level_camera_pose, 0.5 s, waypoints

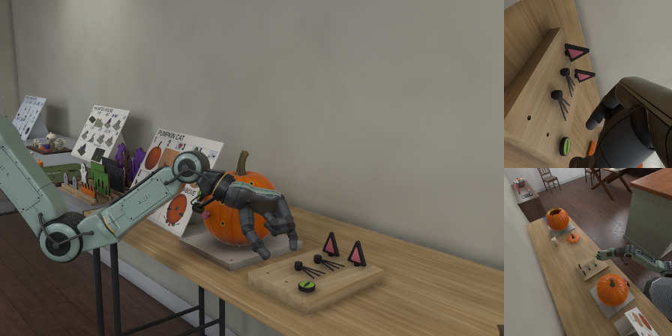R 60 387 1031, 38 71 -59, 89 -12 43, 29, tips 20 23 149, 19 90 149, 8 52 89, -14 49 79. Base. Camera 1244, 0 20 98, 100 -1 0
R515597508538571441589488543029t500500500i500500500m500500500r500500500 B500500500

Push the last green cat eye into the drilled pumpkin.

R523602501534573441586500550029t500499500
